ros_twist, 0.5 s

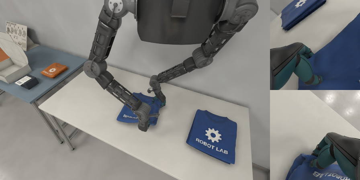R 152 -76 870, -67 26 -69, 65 -23 -72, 4, tips 14 30 126, 22 49 125, 5 49 126, -13 49 122. L -73 -13 822, -10 -27 -96, -33 -90 29, 47, tips 15 -16 124, 21 -78 125, 4 -78 125, -12 -79 121. Base. Camera 746 -105 1745, -72 -8 -69, -10 99 0

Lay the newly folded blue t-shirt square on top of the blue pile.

right_twist: {linear: {x: 0.000, y: 0.000, z: 0.000}, angular: {x: 0.00, y: 0.00, z: 0.00}}
right_gripper: {position: 0.000}
right_thumb: {thumb_x: 0.000, thumb_y: 0.000, thumb_z: 0.000}
right_index: {index_x: 0.000, index_y: 0.000, index_z: 0.000}
right_middle: {middle_x: 0.000, middle_y: 0.000, middle_z: 0.000}
right_ring: {ring_x: 0.000, ring_y: 0.000, ring_z: 0.000}
left_twist: {linear: {x: 0.000, y: -0.001, z: -0.003}, angular: {x: 0.10, y: -0.04, z: 0.00}}
left_gripper: {position: 0.049}
left_thumb: {thumb_x: 0.000, thumb_y: 0.000, thumb_z: 0.000}
left_index: {index_x: 0.000, index_y: -0.003, index_z: 0.001}
left_middle: {middle_x: 0.000, middle_y: 0.000, middle_z: 0.000}
left_ring: {ring_x: 0.000, ring_y: 0.000, ring_z: 0.000}
cmd_vel: {linear: {x: 0.000, y: 0.000}, angular: {z: 0.000}}
